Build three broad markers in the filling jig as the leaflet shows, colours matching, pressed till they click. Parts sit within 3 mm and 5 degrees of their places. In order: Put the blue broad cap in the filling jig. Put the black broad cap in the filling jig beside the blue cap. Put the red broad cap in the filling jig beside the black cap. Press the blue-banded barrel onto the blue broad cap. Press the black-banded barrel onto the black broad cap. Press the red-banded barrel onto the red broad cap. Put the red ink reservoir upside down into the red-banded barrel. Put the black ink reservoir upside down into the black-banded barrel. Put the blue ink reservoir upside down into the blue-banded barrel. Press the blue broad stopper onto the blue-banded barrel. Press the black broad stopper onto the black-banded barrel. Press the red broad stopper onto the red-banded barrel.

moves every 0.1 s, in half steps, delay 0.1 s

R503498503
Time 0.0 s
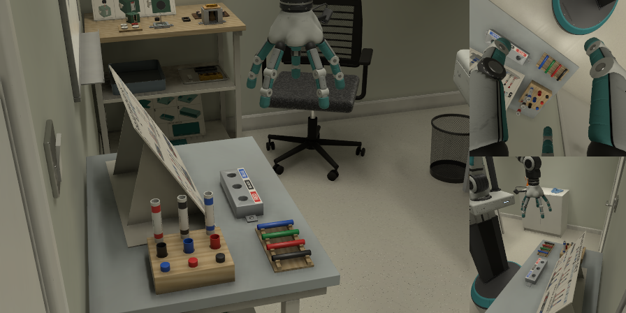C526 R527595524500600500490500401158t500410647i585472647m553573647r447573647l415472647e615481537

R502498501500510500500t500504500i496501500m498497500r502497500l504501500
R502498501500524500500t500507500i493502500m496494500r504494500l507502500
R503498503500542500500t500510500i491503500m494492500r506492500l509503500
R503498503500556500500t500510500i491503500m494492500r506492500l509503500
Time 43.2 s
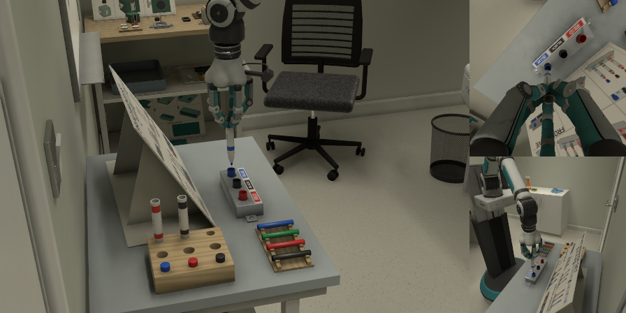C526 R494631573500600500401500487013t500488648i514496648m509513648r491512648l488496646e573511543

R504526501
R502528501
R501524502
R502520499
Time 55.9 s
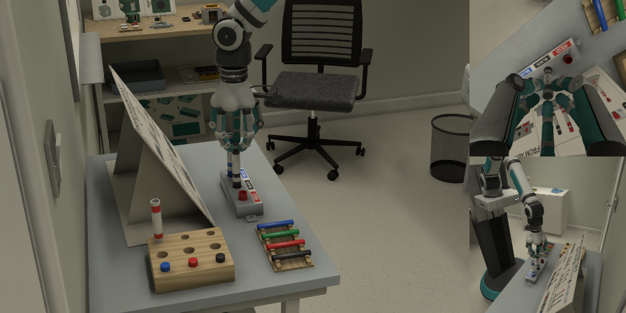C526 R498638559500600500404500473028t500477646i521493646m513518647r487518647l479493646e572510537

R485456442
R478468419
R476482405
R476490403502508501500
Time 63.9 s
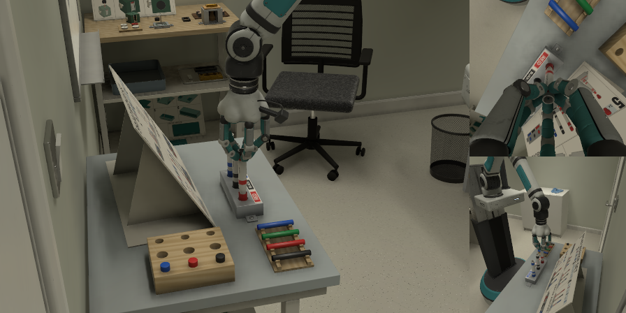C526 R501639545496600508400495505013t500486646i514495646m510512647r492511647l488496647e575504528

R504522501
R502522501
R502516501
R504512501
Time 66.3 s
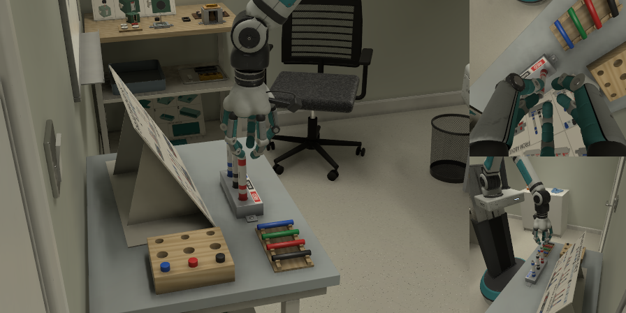C526 R505633536498600506403499476030t500477646i522493646m513519646r486519646l478493646e580499524

R526498453497446490500
R526498453497444488500
R524498455497444488500
R524498455495444489500
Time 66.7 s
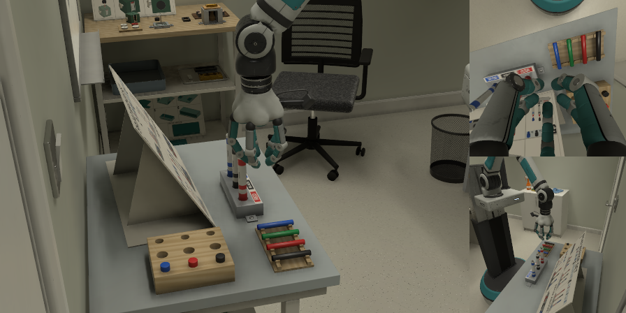C526 R511632525503600505421506439030t500477646i522493646m513519646r486519646l478493646e581498519

R524500455495444491500
R524500455495444491500
R523502458493446490500
R521512458492446488500
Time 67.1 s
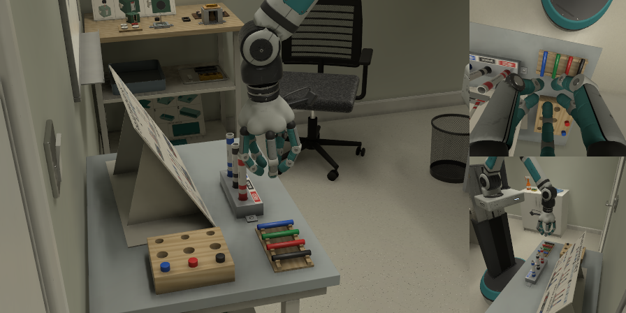C526 R516633515509599505455509411030t500477646i522493646m513519646r486519646l478493646e582497515

R522522460492446488500
R519534465492446486500
R516546470493450483500
R511552482494458485500
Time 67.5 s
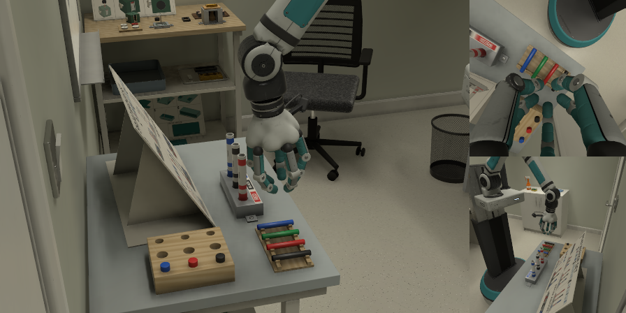C526 R520637506516599505495506400030t500477646i522493646m513519646r486519646l478493646e578500511

R505552490492466488500
R505544496493480492500
R504536501497492497500
R502518501
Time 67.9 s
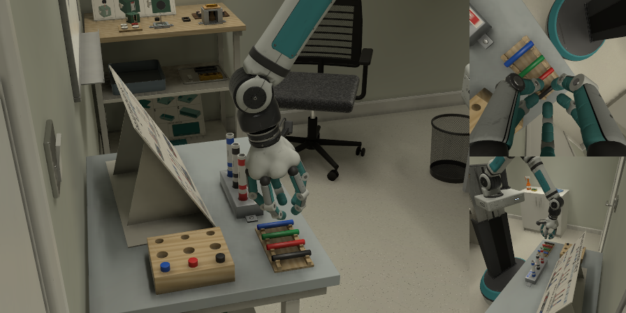C526 R522649503525597506521500402030t500477646i522493646m513519646r486519646l478493646e570509508

R501504502
hold
hold
Rt500503500i502500499m499498500r502498500l502501500
Rl505502497
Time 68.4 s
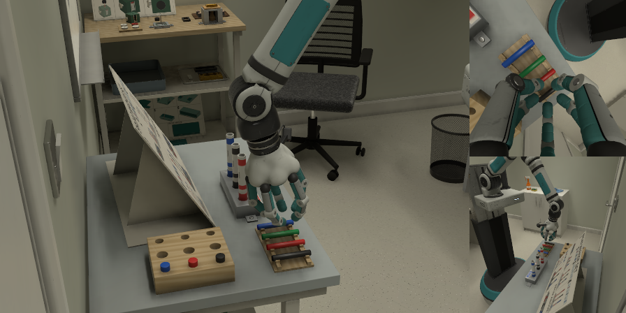C526 R522651503525597506522500402030t500477646i522493646m513519646r486519646l478493646e569511508

Rt500504500i505499502m499498500l505502498
Ri505498502l505502497
Ri505498502l505502497
Ri505498502l505502497
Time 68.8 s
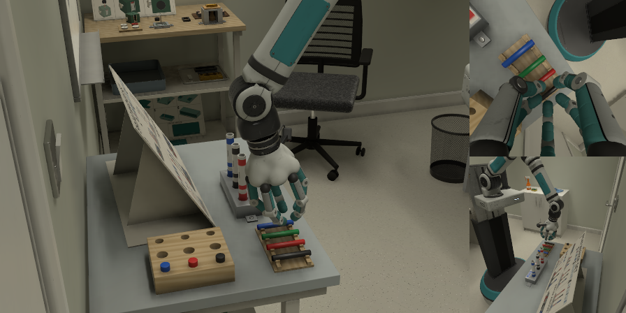C526 R522651503525597506522500402024t500482647i526491647m512517646r488517646l484495644e569511508

Ri506498502l505501497
Ri506498501l505501497
Ri506498501l505501497
Ri506498501l505502497
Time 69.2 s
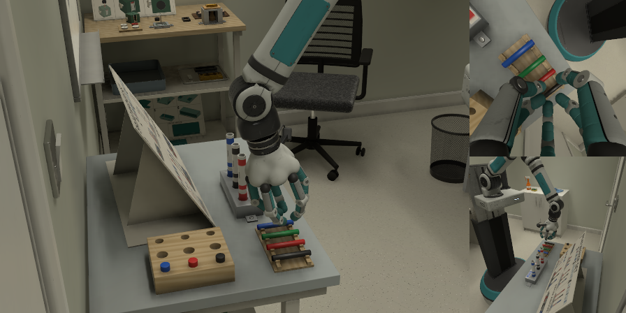C526 R522651503525597506522500402023t500482647i533489649m512517646r488517646l490497640e569511508

Ri506498501l505502497
Ri506498501l504502497
R502502501i506498501l504502496
R502516501i506498501l504501496
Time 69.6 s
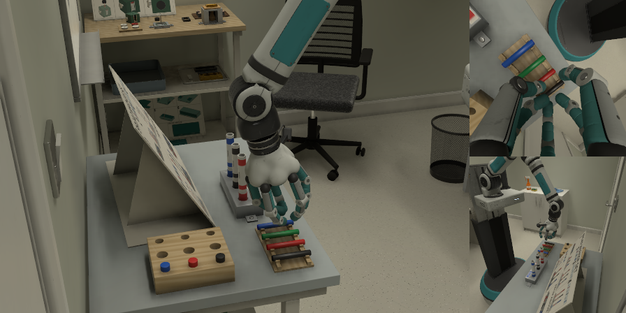C526 R522651503525597506522500402023t500482647i540487650m512517646r488517646l495499636e569511508

R501530502i506498500l504501496
R501544504i506498500l504501496
R503550503i506498500l504501496
R502548501500500500500i506498500l504501496
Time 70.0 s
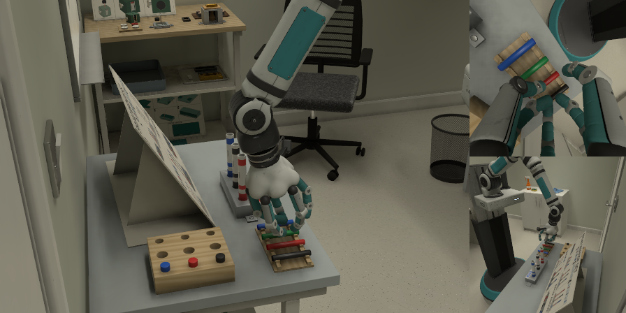C526 R522659503525597506522500402023t500482647i547485651m512517646r488517646l500500631e566515508

R502542501i506498500l504501496
R502532501i506498500l504501496
R501520502i506498500l504501496
R501508502i506498500l504501496
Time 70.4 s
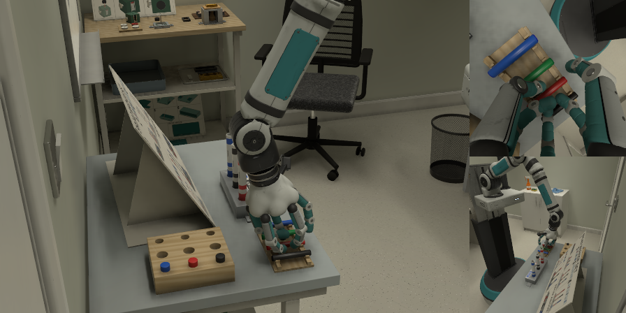C526 R522668503526597506522500402023t500482647i554482651m512517646r488517646l505501627e562522507

R502502501i506498500l503501496
Ri506498500r500500501l503501496
Ri506498499l503501496
Ri506498499l503501496
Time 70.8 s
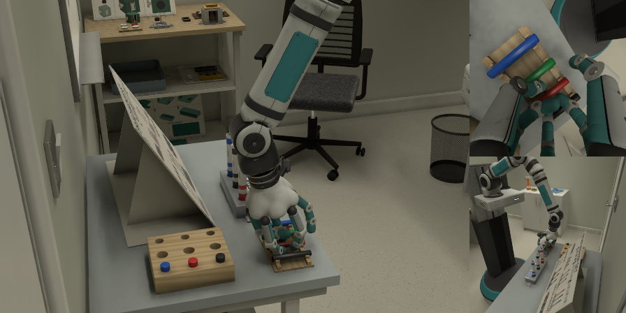C526 R522669503525597506522500402023t500482647i561480651m512517646r488516647l509502622e561523507

Ri506498499r499500500l503501496
Ri506498499r499501500l503501496
Rt500504500i506498499m498498500l503501496
Ri506498499r502498500l503501496
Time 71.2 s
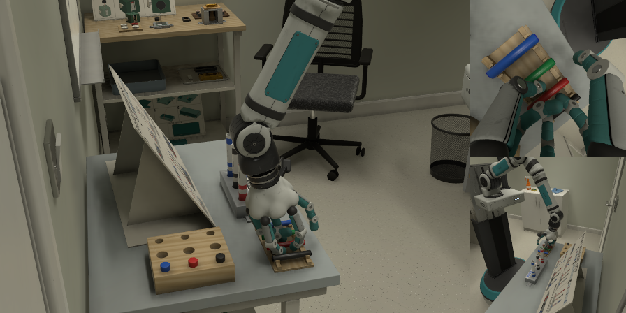C526 R522669503525597506522500402023t500482647i568478650m512517646r488516647l512504617e561523507

Rt500504500i506498499l503501496
Rt500504499i505499499m499498500l503501495
Rt500504499i504499499m499498500l503501495
Rt500504499i503499499m499498500l502501495
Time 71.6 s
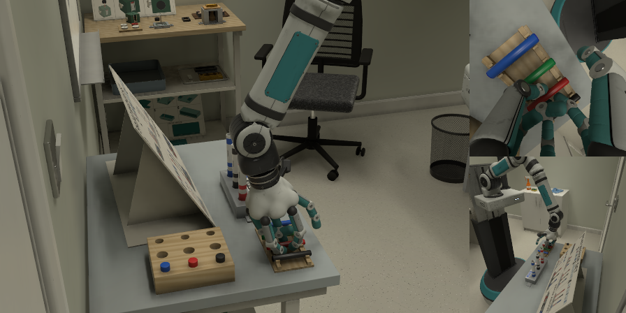C526 R522669503525597506522500402016t500487646i575476649m510514646r490514647l516505612e561523507

Rt500504499m498498500l502501495
Rt500504499l502501495
Rt500504499l502501495
Rt500504499m499498500l502501495
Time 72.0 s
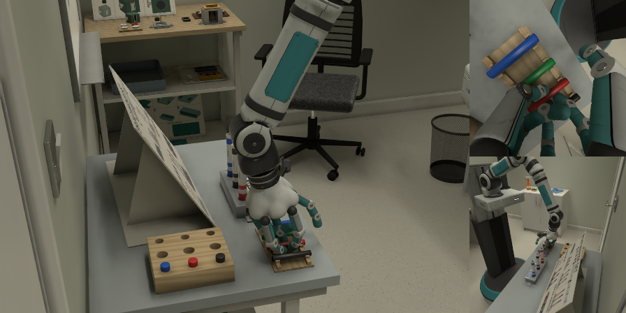C526 R522669503525597506522500402014t500490646i577475648m510514647r490515647l518506606e561523507

Rt500504499i501500500l502501495
Rt500505498l502500495
Rt500506498m499497499
R502490501
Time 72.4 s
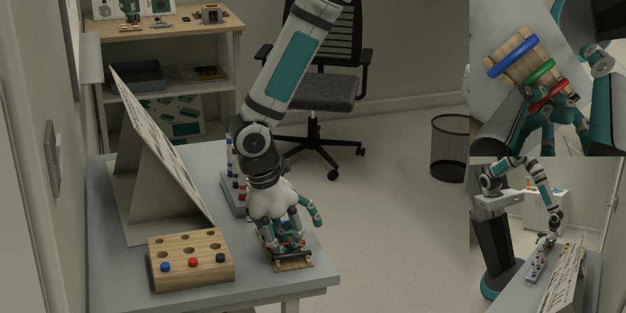C526 R522669503525597506522500402014t500491647i578475648m510514648r490515647l520507600e561523507

R502470501501498504500
R502450501501494512500
R505434503501486525500
R506426505500480535500
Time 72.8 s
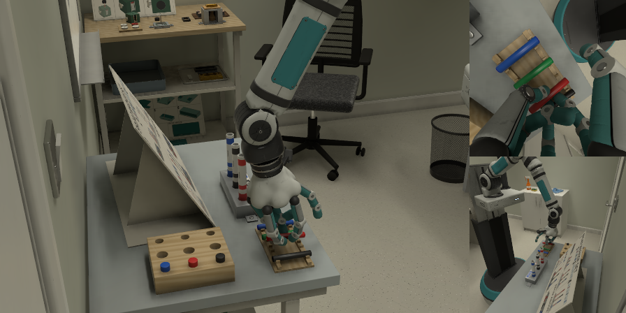C526 R521661503519598507525502403014t500492647i578475648m510515648r490516648l521506599e565517507

R506424507500478542500
R507424508497478547500
R506428513493478548500
R506430519489480549500
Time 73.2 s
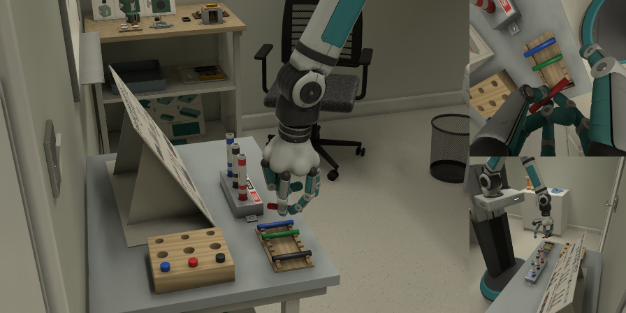C526 R521645504485599506538511408014t500492647i578475648m510515648r490516648l521506599e581498508

R505432526485484548500
R505438538482488547500
R504446551481492547500
R502460564476496545500
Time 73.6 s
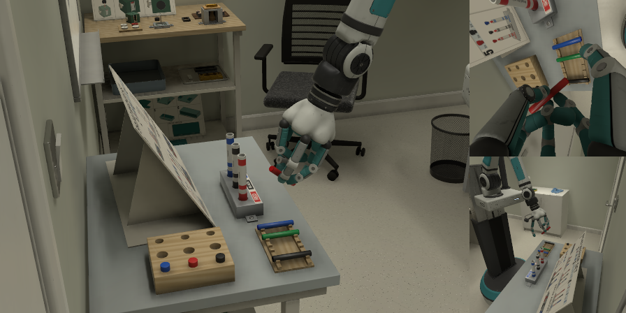C526 R521631511451587492543516411014t500492647i578475648m510515648r490516648l521506599e597487515

R500478577473502541500
R491494584470506540500
R478500581468506539500
R464502575468502539500
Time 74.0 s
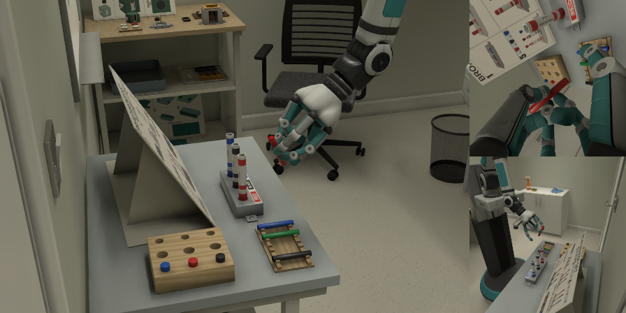C526 R520626526427564477538510408014t500492647i578475648m510515648r490516648l521506599e597488529

R455504567470498540500
R451504560473496537500
R455502553480494533500
R462500542488496524500
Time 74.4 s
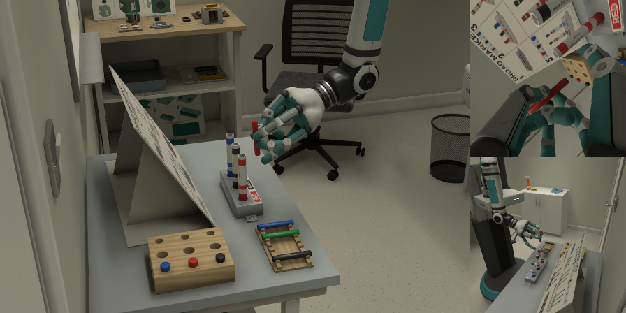C526 R509626540414536464539501408014t500492647i578475648m510515648r490516648l521506599e584503549

R470500532494498514500
R479498521
R490498509
R499498502
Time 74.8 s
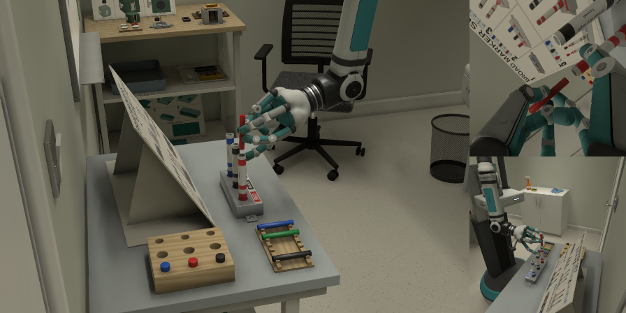C526 R503626546412527461540500408014t500492647i578475648m510515648r490516648l521506599e580511556

hold
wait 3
R501498498
hold
R501500498
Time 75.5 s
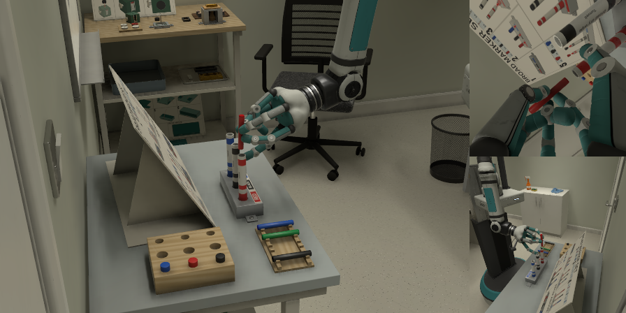C526 R503626546412527462540500408014t500492647i578475648m510515648r490516648l521506599e580511556

hold
R502498499
hold
R503502503495502497500
R504510505492504494500
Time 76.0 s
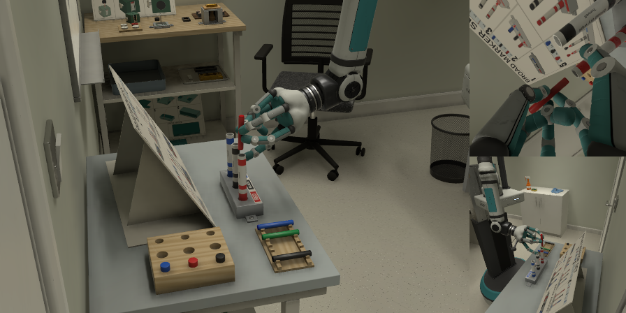C526 R502626546412527462540500408014t500492647i578475648m510515648r490516648l521506599e580511556

R501516504494502495500
R501518502498500499500
R502520501
R502520501
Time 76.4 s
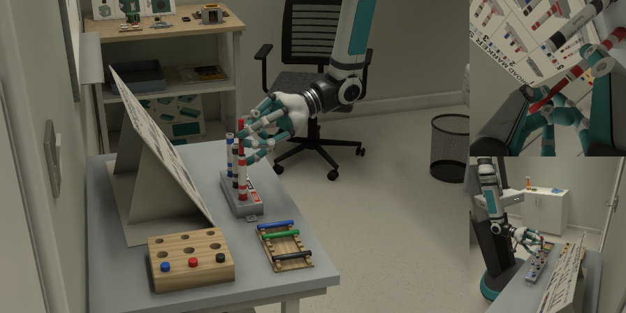C526 R502630546412528462539495408014t500492647i578475648m510515648r490516648l521506599e579514557

R502518499
R502516499
R502512499
R502510499
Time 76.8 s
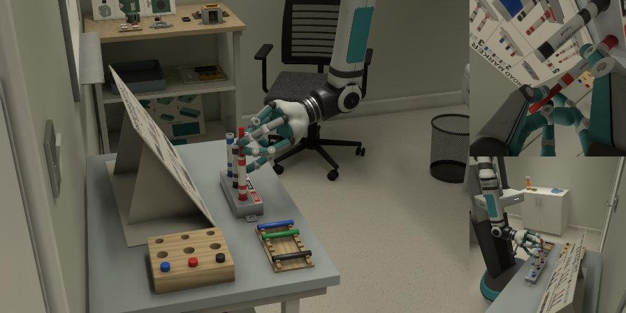C526 R503634547412528462539495408014t500492647i578475648m510515648r490516648l521506599e576518559

hold
R502500499
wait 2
Rt500497500i501499500m503501500r497501500l500500498
Rr496500500
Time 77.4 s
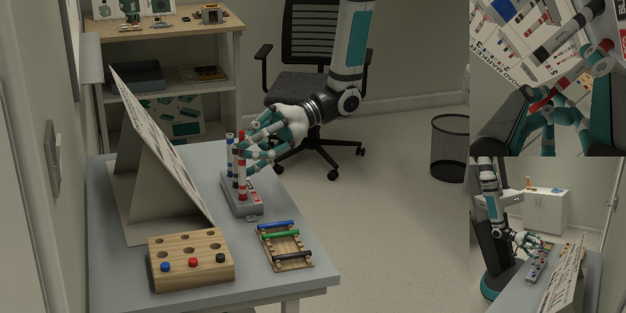C526 R503636546412528462539495408014t500492647i578475648m510515648r490516648l521506599e576519559

Rt500497500m504500500r495500500
Rt500497500i501500500m502501500r498500500l500500498
Rt500497500m501502500r501500499
Rt500497500i501500500m500503500r502500499
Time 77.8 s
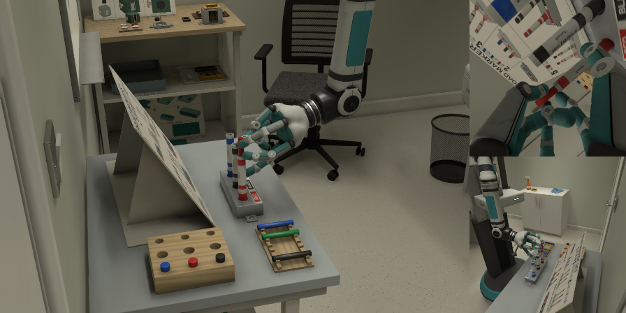C526 R503636546412528462539495408020t500488647i579474648m513515648r485516648l521506597e576519559

Rt500497500i501500500m500502500r502500499l500500498
Rt500497500m500500499
Rt500497499i501500500m499499499l499500498
Rt500497500m499499499
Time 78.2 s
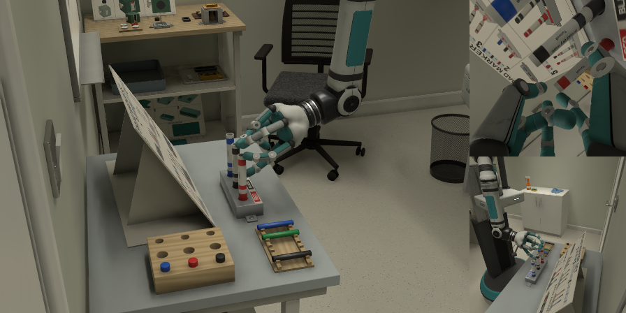C526 R503636546412528462539495408022t500484647i581474648m513518648r488516646l521506595e576519559

Ri501499500l499500498
Rt500499500i501499500l500500499
Ri502499500
R502490501
R504484499i502499499
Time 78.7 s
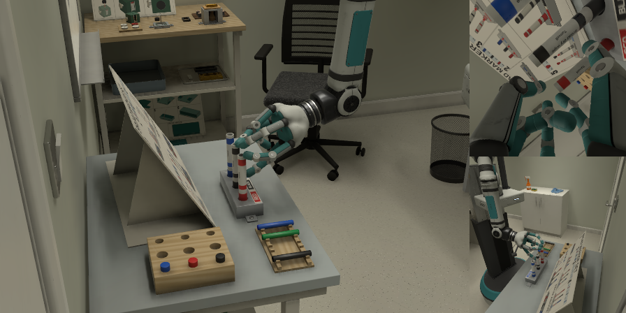C526 R503636546412528462539495408023t500482646i583473647m512517647r488516646l520506593e576519559

R516488485501502496500i502500499
R528494469504502491500
R537494456513502480500i501500500
R541494448521504467500
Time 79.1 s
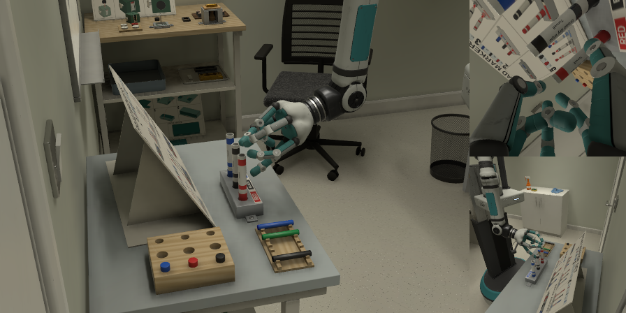C526 R506634543413531463538495407023t500482646i585473647m512517647r488516646l520506593e577514556

R546494443527506459500
R546494443533504455500
R541494440535502454500
R536494437533502455500
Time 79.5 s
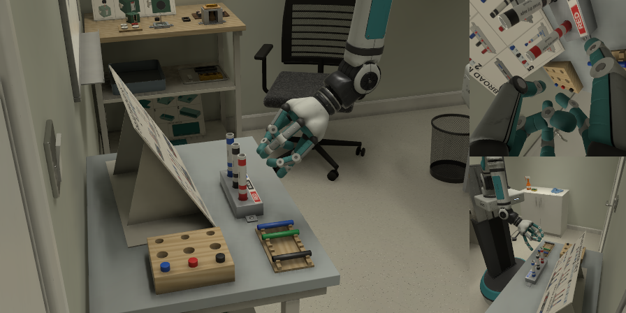C526 R515634532425561475534503406023t500482646i585472647m512517647r488516646l520506593e586497538

R528496433530502454500
R519496430528502452500
R510496428526504453500
R504498428521508452500
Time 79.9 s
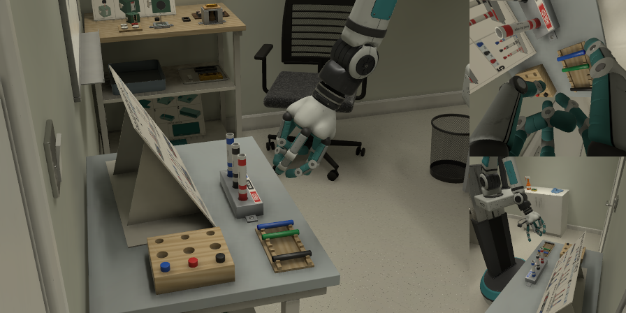C526 R522634518450587493535513407023t500482646i585472647m512517647r488516646l520506593e596488520

R499508427514510450500
R500520429510512447500
R498530438505516446500
R498542451501518448500
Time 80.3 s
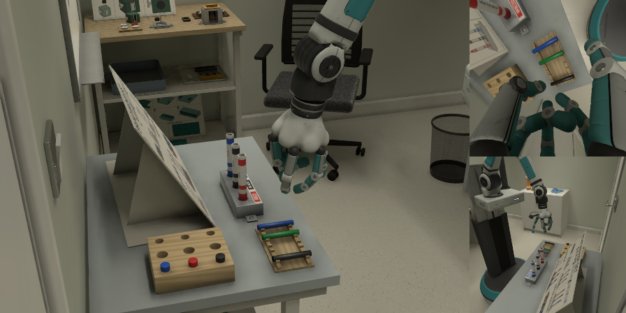C526 R523636503485599507533512406023t500482646i585472647m512517647r488516646l520506593e591491509

R497550470499516454500
R499550484498514463500
R500544494498510478500
R502536499497506490500
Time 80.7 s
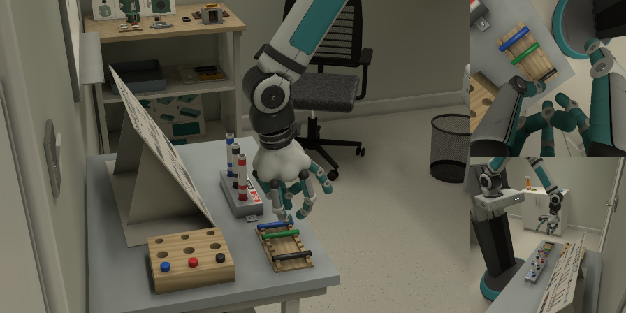C526 R524646494521598507524502403023t500482646i585472647m512517647r488516646l520506593e574506503

R502520501499502498500
R501506502
R501500502
hold
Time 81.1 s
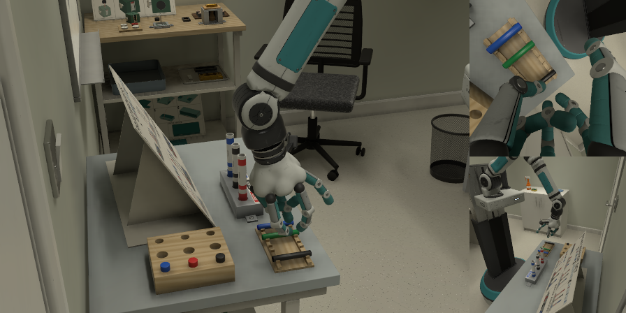C526 R524651494525597506521501402023t500482646i585472647m512517647r488516646l520506593e570511503

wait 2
R503498503
R501498504
R501498504
hold
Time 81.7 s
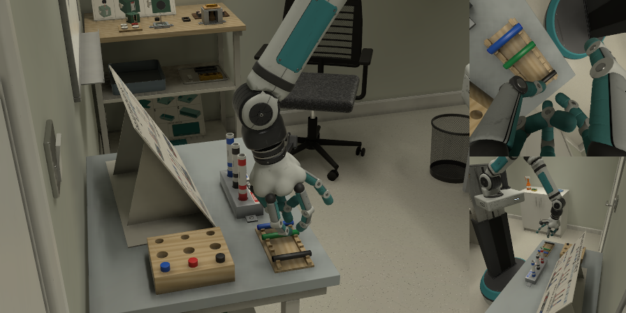C526 R524652494525597506522501402023t500482646i585472647m512517647r488516646l520506593e570511503

hold
R502514499
R502532499498500501500
R502546499
R502550501
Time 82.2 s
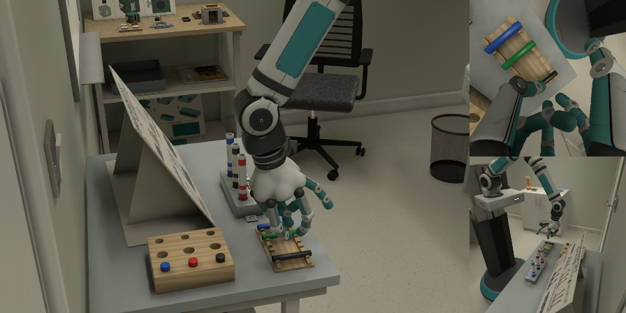C526 R524655494525597506522500402023t500482646i585472647m512517647r488516646l520506593e568513503

R502546501
R502540501
R502530501
R502520501
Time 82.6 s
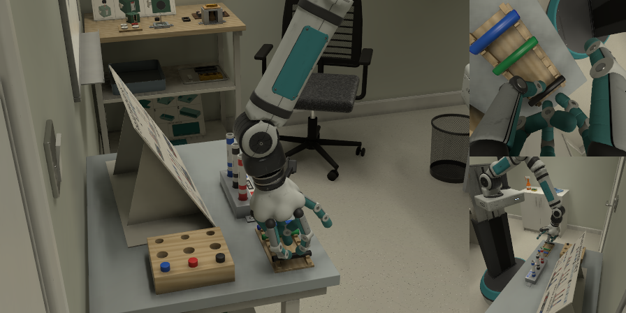C526 R524666494525597506522500402023t500482646i585472647m512517647r488516646l520506593e564520502

R502508501
hold
R502498501
hold
